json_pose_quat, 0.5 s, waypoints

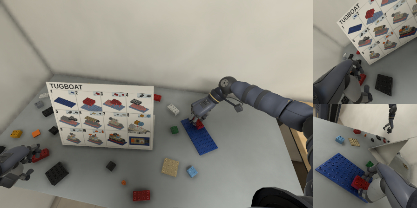R 467 -262 36, -3 2 -100, -26 97 3, 26, tips 15 25 124, 24 66 125, 6 66 125, -10 42 56, -22 41 51. L 330 401 111, 0 0 -100, -100 10 0, 22, tips 17 -21 107, 17 -73 107, 6 -44 74, -10 -40 66, -22 -39 59. Base. Camera 124 -10 666, 60 -8 -79, -13 -99 0
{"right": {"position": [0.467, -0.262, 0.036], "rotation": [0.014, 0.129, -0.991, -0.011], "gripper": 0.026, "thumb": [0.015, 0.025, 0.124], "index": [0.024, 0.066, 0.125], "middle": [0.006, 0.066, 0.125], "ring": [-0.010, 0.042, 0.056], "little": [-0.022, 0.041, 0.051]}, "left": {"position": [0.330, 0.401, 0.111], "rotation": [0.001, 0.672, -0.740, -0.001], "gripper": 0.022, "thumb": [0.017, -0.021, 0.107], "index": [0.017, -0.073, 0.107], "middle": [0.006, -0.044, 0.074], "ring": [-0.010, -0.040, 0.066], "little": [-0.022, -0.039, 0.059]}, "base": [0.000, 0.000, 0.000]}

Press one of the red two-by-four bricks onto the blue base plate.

{"right": {"position": [0.466, -0.261, 0.034], "rotation": [0.009, 0.119, -0.993, -0.017], "gripper": 0.011, "thumb": [0.018, 0.055, 0.113], "index": [0.022, 0.050, 0.120], "middle": [0.005, 0.051, 0.119], "little": [-0.021, 0.040, 0.052]}, "left": {"thumb": [0.016, -0.021, 0.107], "middle": [0.006, -0.044, 0.075], "little": [-0.021, -0.039, 0.059]}}
